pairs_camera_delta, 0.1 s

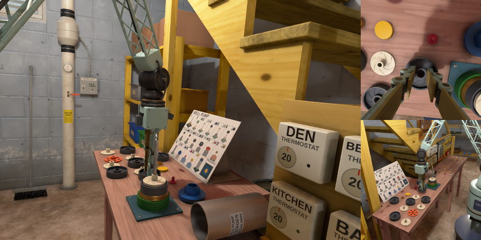R -117 185 877, -7 99 15, 40 16 -90, 29. Camera 386, 7 -99 -15

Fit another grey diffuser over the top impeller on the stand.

position x=+8 y=-44 z=-24 rotation rx=-0.1 ry=+0.0 rz=+0.1 grip=-9
